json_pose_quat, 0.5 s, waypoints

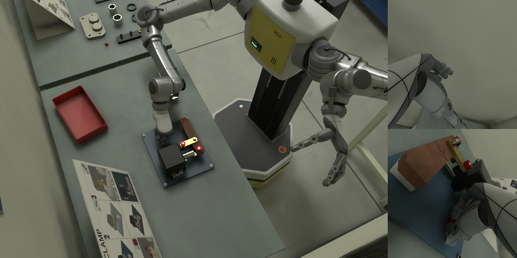R 633 -22 17, 35 -8 -93, 21 98 0, 4, tips 17 37 122, 19 65 123, 7 49 68, -11 46 60. L 448 479 442, 89 2 -45, 10 -98 15, 104, tips 9 10 133, 25 -112 135, 6 -113 135, -11 -113 131. Base. Camera 934 567 1282, -31 -38 -87, -80 60 3
{"right": {"position": [0.633, -0.022, 0.017], "rotation": [0.182, 0.104, 0.978, -0.020], "gripper": 0.004, "thumb": [0.017, 0.037, 0.122], "index": [0.019, 0.065, 0.123], "middle": [0.007, 0.049, 0.068], "ring": [-0.011, 0.046, 0.060]}, "left": {"position": [0.448, 0.479, 0.442], "rotation": [0.040, 0.848, 0.082, 0.523], "gripper": 0.104, "thumb": [0.009, 0.010, 0.133], "index": [0.025, -0.112, 0.135], "middle": [0.006, -0.113, 0.135], "ring": [-0.011, -0.113, 0.131]}, "base": [0.000, 0.000, 0.000]}

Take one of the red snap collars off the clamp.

{"right": {"position": [0.632, -0.023, 0.018], "rotation": [0.182, 0.104, 0.978, -0.021], "gripper": 0.006, "thumb": [0.017, 0.036, 0.122], "index": [0.018, 0.067, 0.124], "middle": [0.007, 0.048, 0.068], "ring": [-0.011, 0.046, 0.061]}, "left": {"rotation": [0.040, 0.847, 0.081, 0.523]}}
